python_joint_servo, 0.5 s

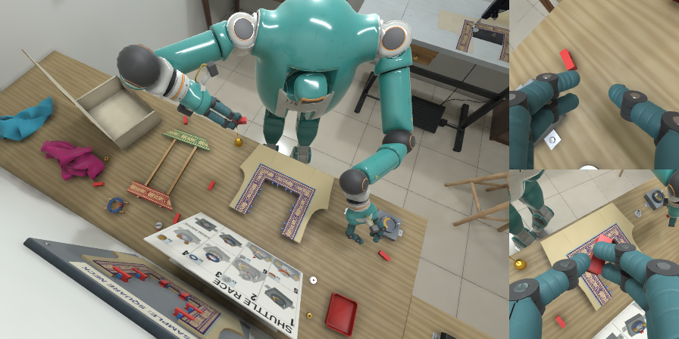R joints 68 73 -12 100 131 -103 20, 382 -225 376, -13 66 -74, 81 50 31, 5, tips 0 -12 146, 12 7 146, -12 13 147. L joints 61 27 -34 89 9 -108 142, 612 209 95, 49 43 -76, 34 -90 -28, 26, tips 0 22 146, 12 -21 147, -12 -22 146. Torso joints 470. Base. Camera 742 -144 858, -41 -3 -91, -7 100 0
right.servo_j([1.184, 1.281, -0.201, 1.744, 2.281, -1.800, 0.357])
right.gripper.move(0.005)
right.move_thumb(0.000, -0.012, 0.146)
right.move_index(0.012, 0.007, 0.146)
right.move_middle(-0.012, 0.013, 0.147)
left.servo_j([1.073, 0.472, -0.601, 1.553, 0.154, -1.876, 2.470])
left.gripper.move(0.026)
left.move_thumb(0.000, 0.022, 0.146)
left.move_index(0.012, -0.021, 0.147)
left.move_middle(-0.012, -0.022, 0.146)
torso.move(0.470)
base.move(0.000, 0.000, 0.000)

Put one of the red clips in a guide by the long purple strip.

right.gripper.move(0.000)
right.move_thumb(0.000, -0.009, 0.145)
right.move_middle(-0.012, 0.009, 0.145)
left.servo_j([1.078, 0.471, -0.573, 1.310, 0.090, -1.771, 2.513])
